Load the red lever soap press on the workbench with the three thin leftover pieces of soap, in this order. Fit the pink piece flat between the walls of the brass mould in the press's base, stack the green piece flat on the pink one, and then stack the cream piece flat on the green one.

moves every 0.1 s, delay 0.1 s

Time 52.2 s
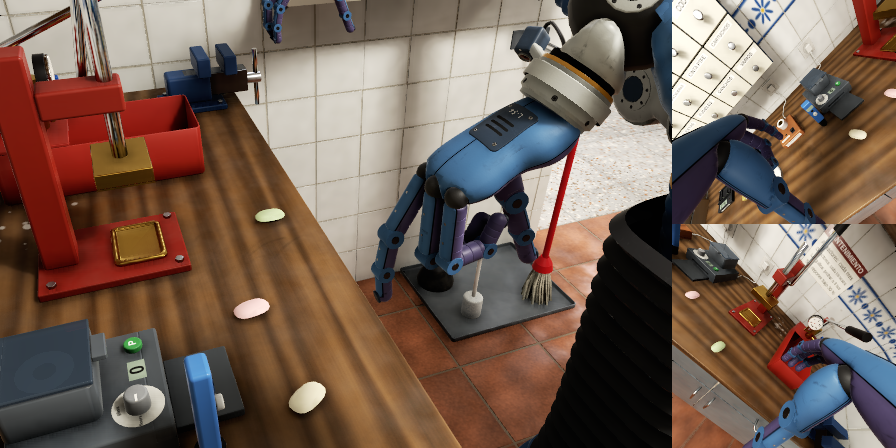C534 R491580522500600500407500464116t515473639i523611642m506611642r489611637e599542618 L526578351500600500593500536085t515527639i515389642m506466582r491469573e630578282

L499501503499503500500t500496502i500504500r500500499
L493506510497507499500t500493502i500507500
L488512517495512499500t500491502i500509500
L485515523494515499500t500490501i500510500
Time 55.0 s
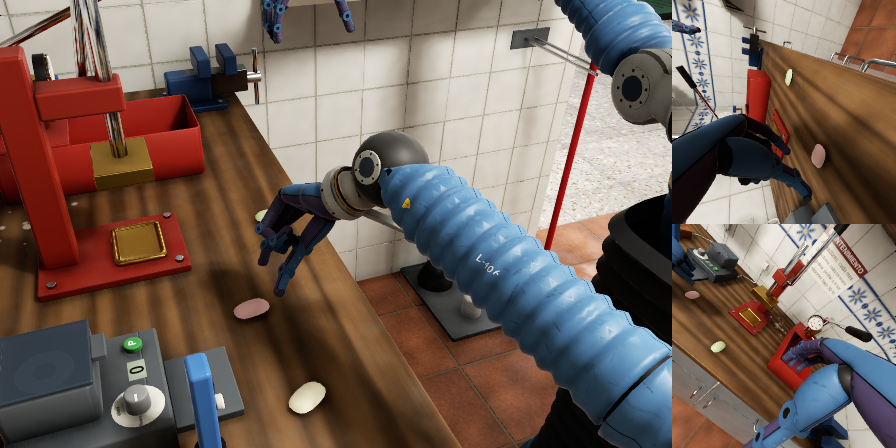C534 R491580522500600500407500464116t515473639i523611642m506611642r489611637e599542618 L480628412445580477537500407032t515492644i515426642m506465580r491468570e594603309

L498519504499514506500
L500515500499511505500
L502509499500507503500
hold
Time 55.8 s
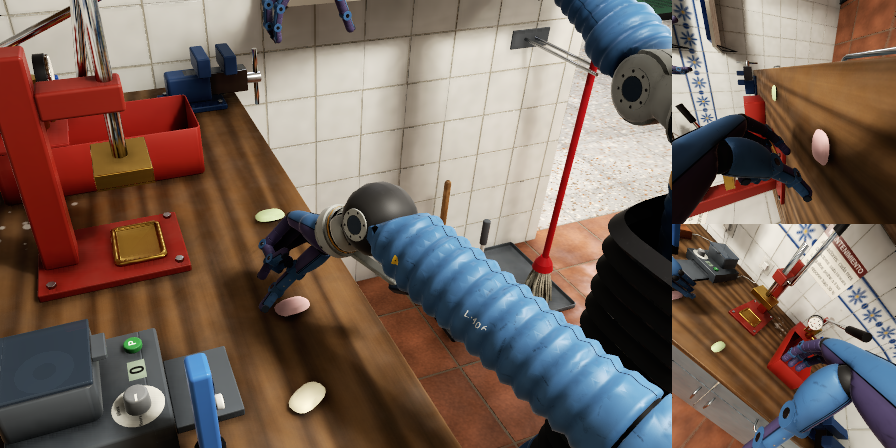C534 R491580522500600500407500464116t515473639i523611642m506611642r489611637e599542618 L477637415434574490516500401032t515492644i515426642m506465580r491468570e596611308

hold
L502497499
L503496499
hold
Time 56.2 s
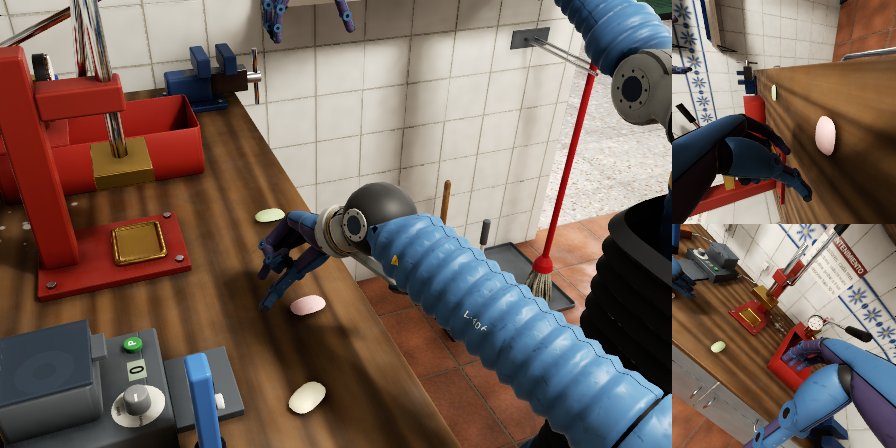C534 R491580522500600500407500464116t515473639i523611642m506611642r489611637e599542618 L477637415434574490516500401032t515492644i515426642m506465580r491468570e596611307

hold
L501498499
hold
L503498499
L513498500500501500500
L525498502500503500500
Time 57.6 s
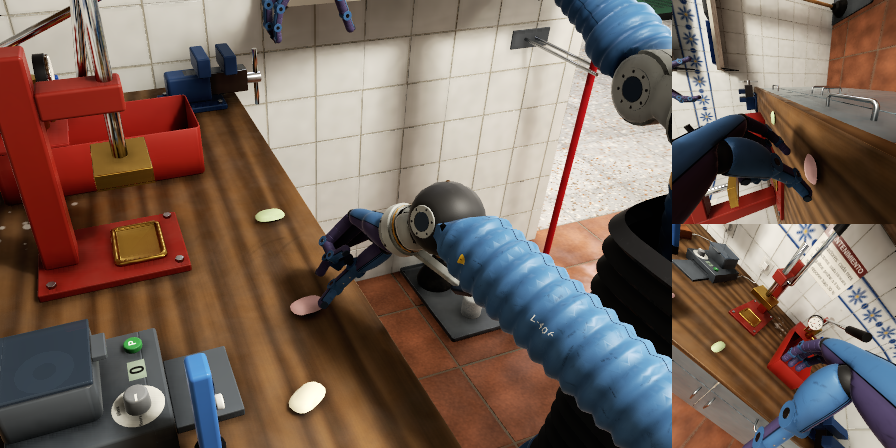C534 R491580522500600500407500464116t515473639i523611642m506611642r489611637e599542618 L498637416433574494509500400032t515492644i515426642m506465580r491468570e605611299

hold
hold
L497505499
L492511499
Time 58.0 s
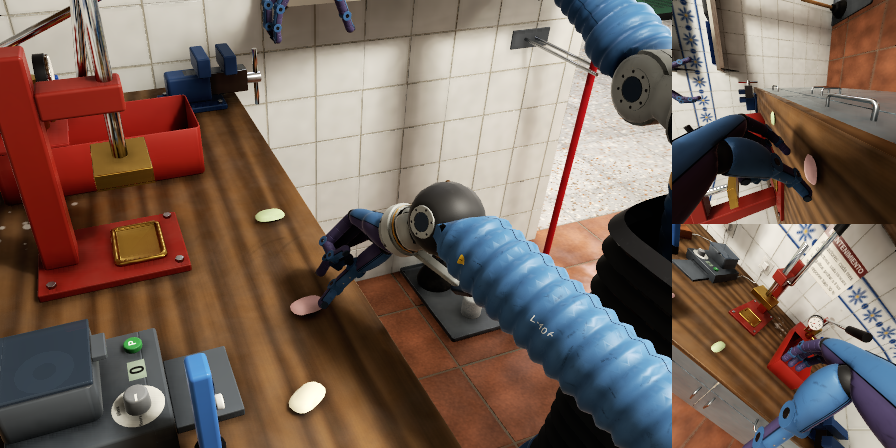C534 R491580522500600500407500464116t515473639i523611642m506611642r489611637e599542618 L498637416433574494509500400032t515492644i515426642m506465580r491468570e605611299

L492515499
L494514498500501500500
L498512498
L500508499
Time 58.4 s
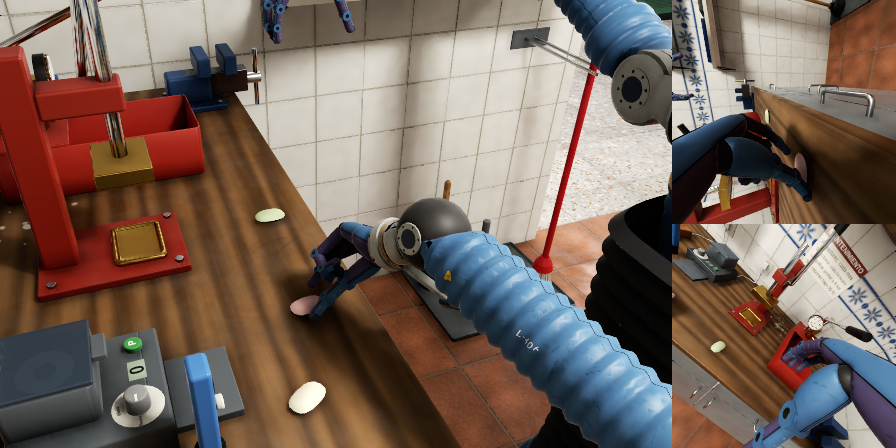C534 R491580522500600500407500464116t515473639i523611642m506611642r489611637e599542618 L494643416434575494508500400032t515492644i515426642m506465580r491468570e604614300

hold
L501500500
hold
hold
hold
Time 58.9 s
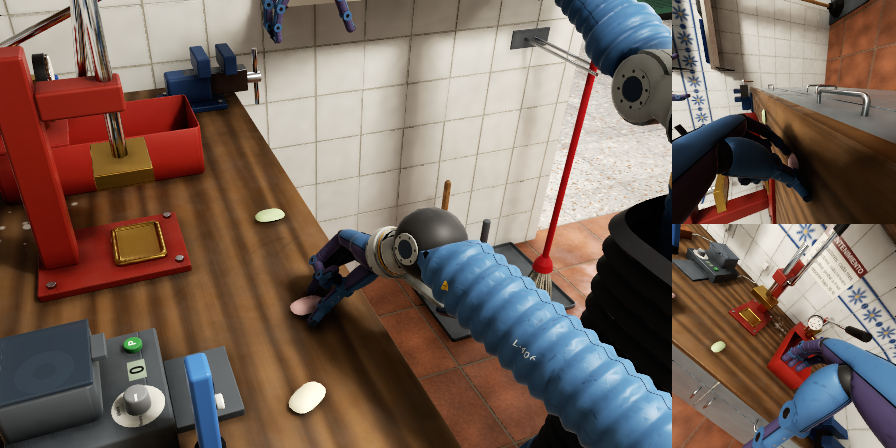C534 R491580522500600500407500464116t515473639i523611642m506611642r489611637e599542618 L494645416433574495508500400032t515492644i515427642m506465580r491468570e604616300

L501499499t500496500i500503500
Lt500495500i500504500
Lt500495500
Lt499495500i500504500
Lt499495500i500504500
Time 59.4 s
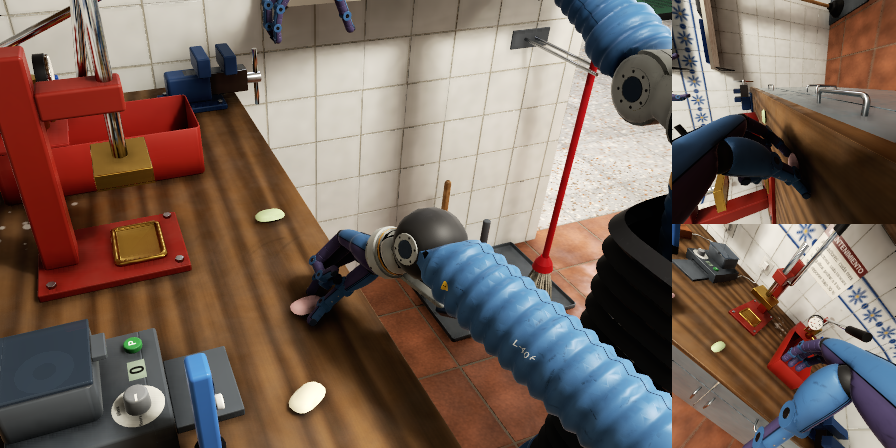C534 R491580522500600500407500464116t515473639i523611642m506611642r489611637e599542618 L494645416433574495508500400027t515489644i515430642m506465580r491468570e604616300

Lt499495500i500504500
Lt500495500i500505500
Lt500495500i500505500
Lt499495500i500505500
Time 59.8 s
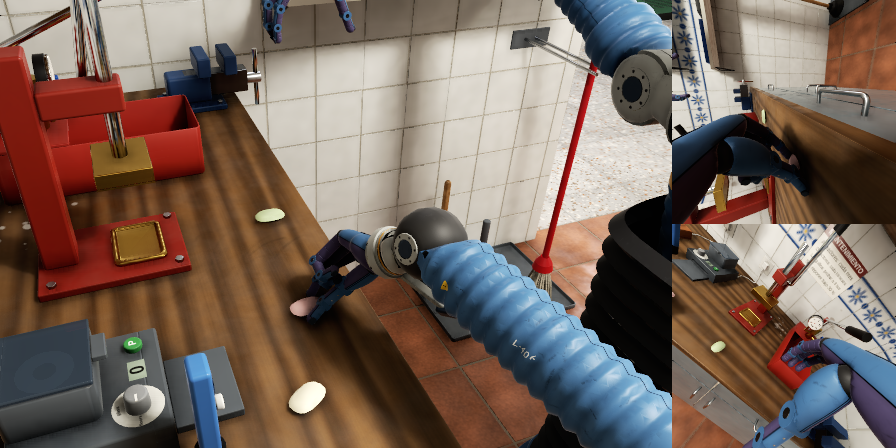C534 R491580522500600500407500464116t515473639i523611642m506611642r489611637e599542618 L494645416433574495508500400021t515485644i515435642m506464580r491468570e604616300

Lt499495500i500505500
Lt500497500i501503499m501501500
Lt500493501i501506498m501501498r500500498
Lt500489501i501510497m500500496r500500496
L500494501t500490501i501508498m500500496
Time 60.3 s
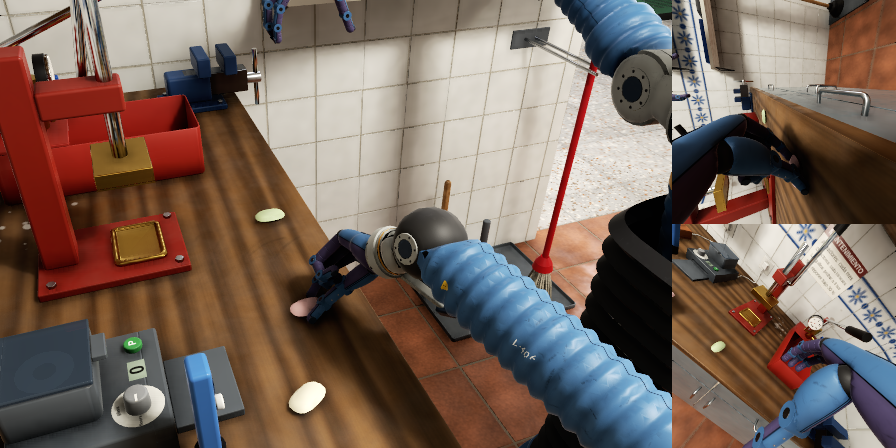C534 R491580522500600500407500464116t515473639i523611642m506611642r489611637e599542618 L494645416433574495508500400019t516484645i515437642m506464579r491468569e604616300

L498486503500499500500m500500496r500499496
L491481510t499494500i500505498m500500496r500499496
L482482519500498500500t499497500i500503499m500500496
L473487528500497500500m501500496r500499497e470492531
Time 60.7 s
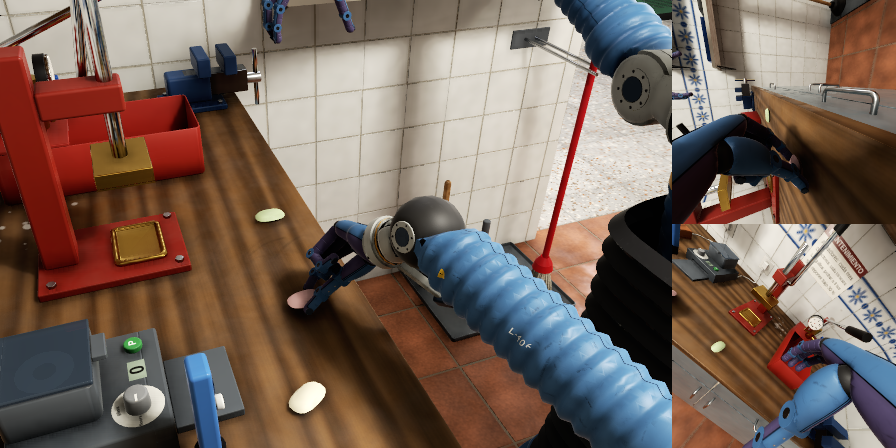C534 R491580522500600500407500464116t515473639i523611642m506611642r489611637e599542618 L492641418434575494509500400018t516483645i515437642m506463576r491467564e601614302

L466491533500496501500m501501497r500499499e466493538
L464494535500496501500
L464496536500496501500
L463496535500495501500
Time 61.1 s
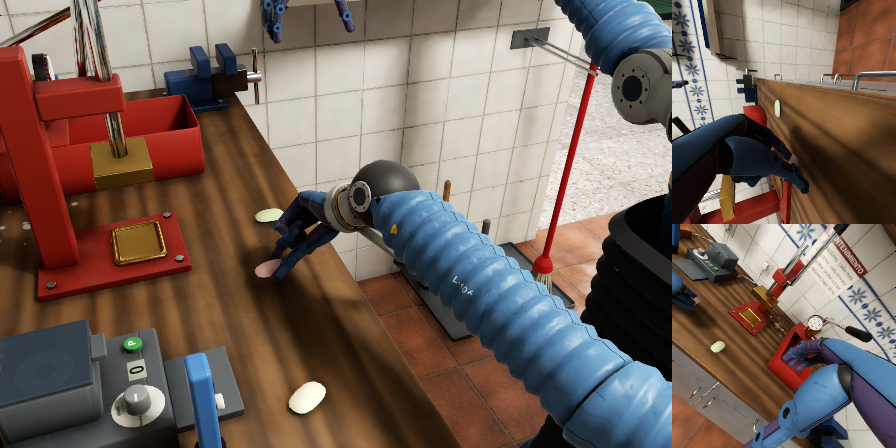C534 R491580522500600500407500464116t515473639i523611642m506611642r489611637e599542618 L478638431434575491514500401019t516484645i515437642m507464574r491466562e588610316

L463495535500495501500t499496500i500504499m500501498r500500501
L463496534500496501500t499495500i500505498e472496549
L461496532500496501500t499494500m500501497r500500499e474495550
L457497526500497501500i501506499e477496550
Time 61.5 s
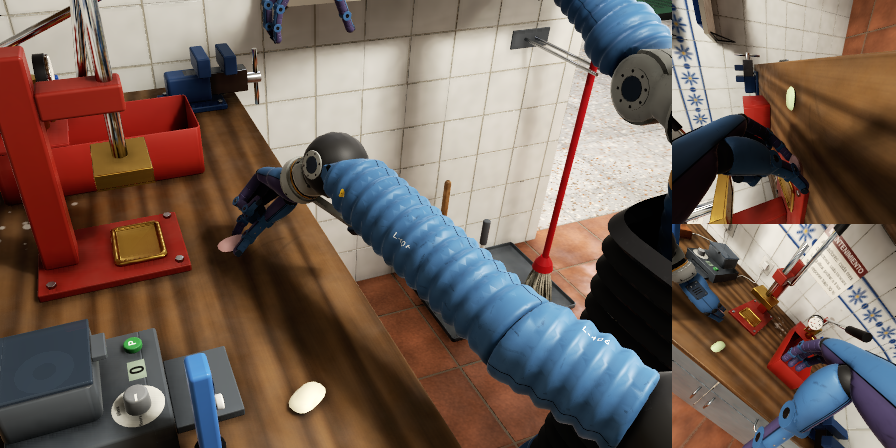C534 R491580522500600500407500464116t515473639i523611642m506611642r489611637e599542618 L462637446435575487520500402018t516484644i515437642m506464574r491466563e576609335

L453497518500497501500
L453496508m501501497
L456498500500499501500e487497540
L463498494e490489532
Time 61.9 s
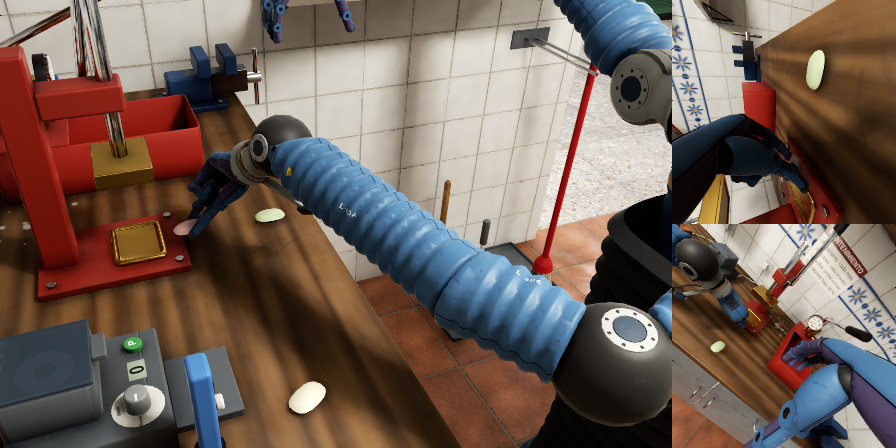C534 R491580522500600500407500464116t515473639i523611642m506611642r489611637e599542618 L443636454436575484524500403018t516483644i515437643m506464573r491466562e568607354

L472497491e493485524
L483496492e495488517
L493497496t498496500i500505498e497496511
L499499498m500501499r500500501e498502508
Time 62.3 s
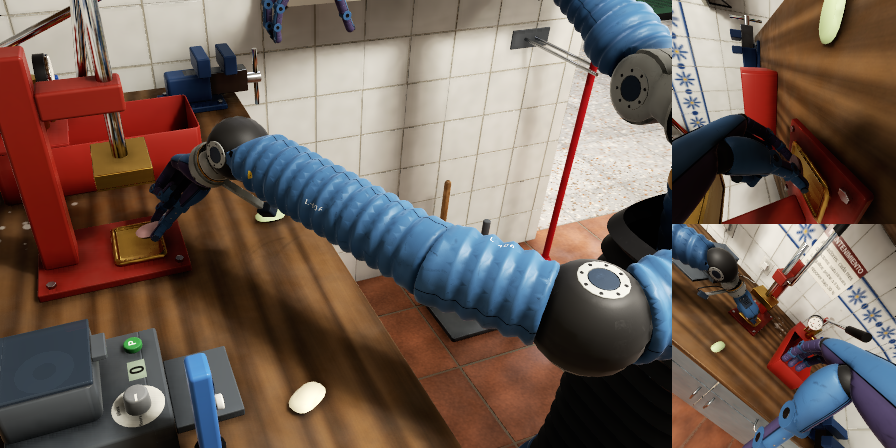C534 R491580522500600500407500464116t515473639i523611642m506611642r489611637e599541618 L430636452435575484524500403018t516483644i515437643m507464572r491466562e565601363

Lt499497500m500501500
Lr500500501
L501499499
L496500498
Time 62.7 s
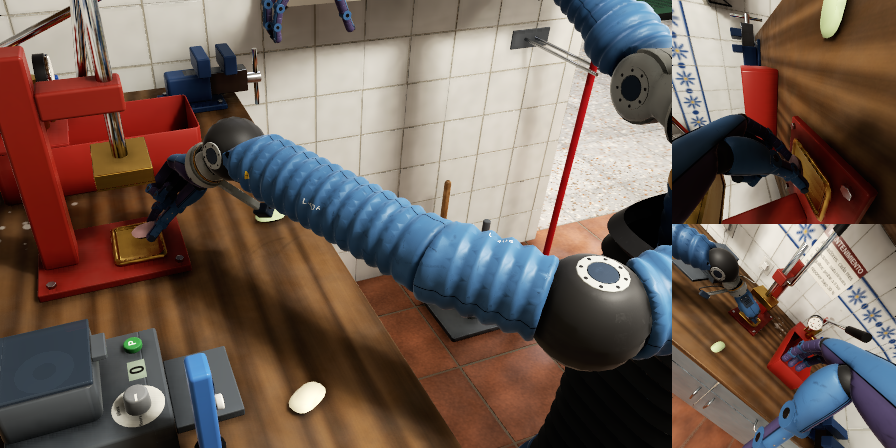C534 R491580522500600500407500464116t515473639i523611642m506611642r489611637e599541618 L429636451435574484524500403018t516483644i515437642m506464573r491466563e565600363

L491501497
L490503497
L492504498
L496503498
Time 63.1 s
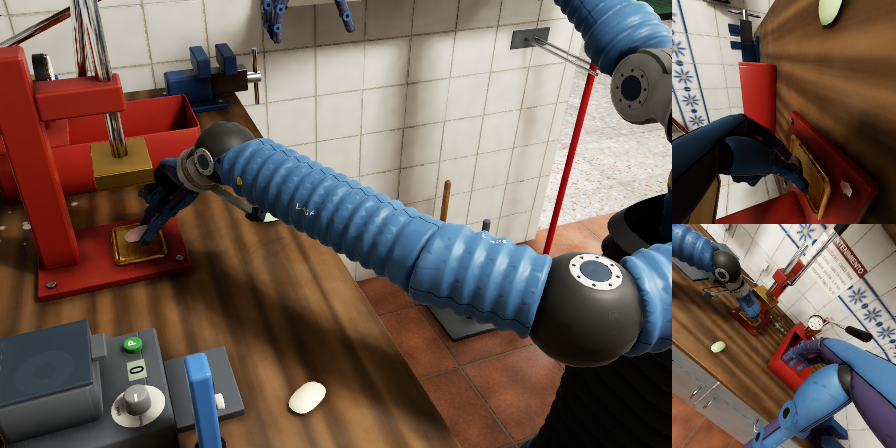C534 R491580522500600500407500464116t515473639i523611642m506611642r489611637e599541618 L426638450435574484524500403018t516483644i515437642m506464573r491466563e564602366

L499502498
L501500499
Lt499497500i501503499
Lt499499500i500501500
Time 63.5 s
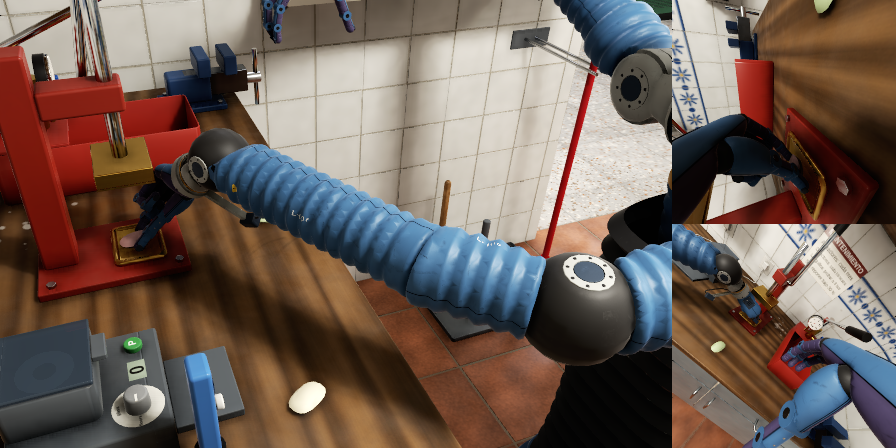C534 R491580522500600500407500464116t515473639i523611642m506611642r489611637e599541618 L424640450435574484524500403018t516483644i515437642m506464573r491466563e564603368

L502499500t500501500i499500500
Li500499500
Lt500501500
Lt500501500i501499500
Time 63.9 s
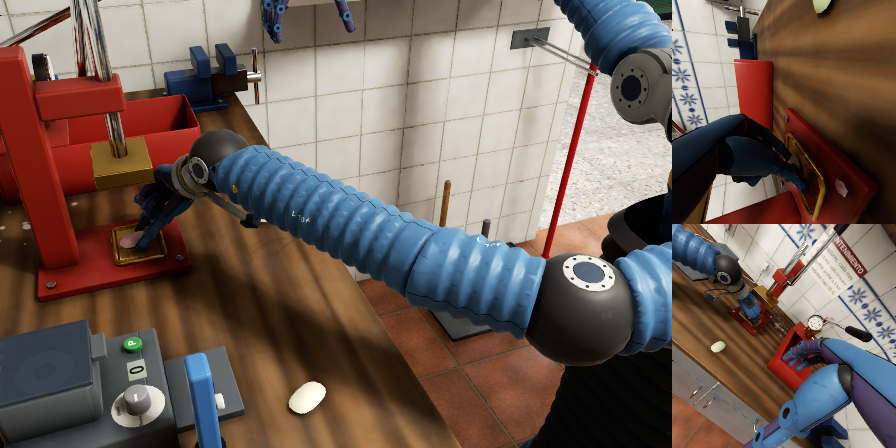C534 R491580522500600500407500464116t515473639i523611642m506611642r489611637e599541618 L424640450435574484524500403020t516485644i515435642m506465573r491466563e564604368

Lt500503500i500497500
Lt499504500
Lt499504500
Lt499503500m500499500
